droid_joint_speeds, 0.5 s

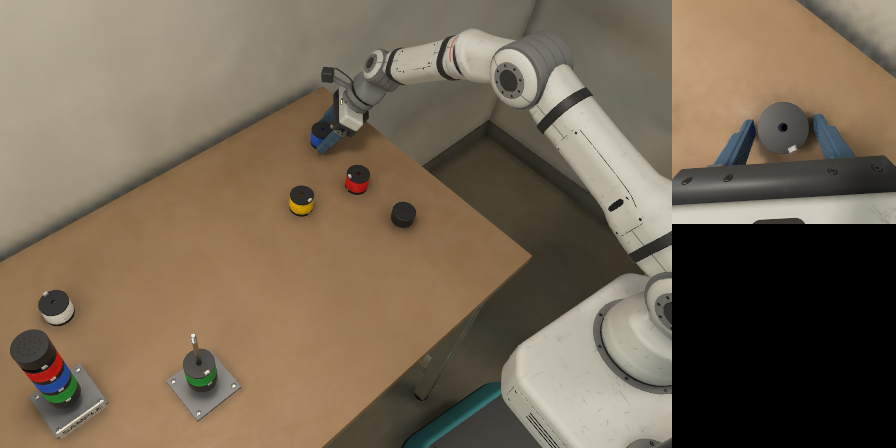R joints -2 68 64 42 38 95, 806 117 24, 27 42 -87, 83 -56 -1, 67. Torso joints 570. Camera 33 712 1009, 45 -39 -80, -56 -83 9

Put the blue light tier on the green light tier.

[0.00, 0.01, -0.01, 0.00, 0.00, 0.00, 0.75, 0.000]
